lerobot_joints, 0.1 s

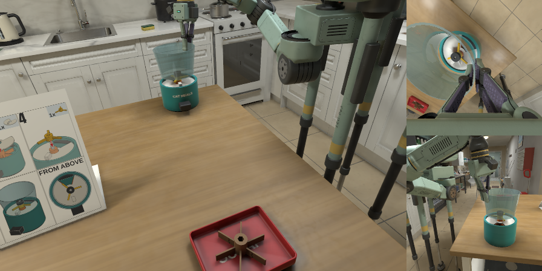R joints 84 108 -59 101 -60 107 63, 611 -177 218, 9 14 -99, -55 -82 -16, 3. Torso joints 597. Base. Camera 536 840 481, 3 -83 -56, -100 1 -7
{"j1.pos": 83.8, "j2.pos": 107.6, "j3.pos": -58.6, "j4.pos": 101.1, "j5.pos": -59.6, "j6.pos": 107.1, "j7.pos": 63.5, "grip.pos": 2, "t1.pos": 597.3, "forward.pos": 0.0, "left.pos": 0.0, "turn_left.pos": 0.0}

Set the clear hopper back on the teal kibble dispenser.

{"j1.pos": 85.7, "j2.pos": 108.5, "j3.pos": -61.3, "j4.pos": 103.2, "j5.pos": -59.0, "j6.pos": 103.5, "j7.pos": 62.4, "grip.pos": 0, "t1.pos": 597.7, "forward.pos": 0.0, "left.pos": 0.0, "turn_left.pos": 0.0}
